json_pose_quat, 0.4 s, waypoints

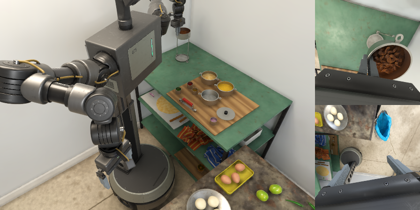R 372 -515 464, 0 0 -100, 0 -100 0, 110. L -81 772 258, 1 0 -100, 39 92 1, 4. Base. Camera 721 -780 1163, -40 60 -70, 85 52 -4
{"right": {"position": [0.372, -0.515, 0.464], "rotation": [0.000, 1.000, 0.000, 0.000], "gripper": 0.110}, "left": {"position": [-0.081, 0.772, 0.258], "rotation": [0.003, 0.200, 0.980, 0.003], "gripper": 0.004}, "base": [0.000, 0.000, 0.000]}

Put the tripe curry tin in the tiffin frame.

{"right": {"position": [0.372, -0.516, 0.464]}, "left": {"position": [-0.082, 0.772, 0.112], "rotation": [0.001, 0.199, 0.980, 0.008], "gripper": 0.000}}
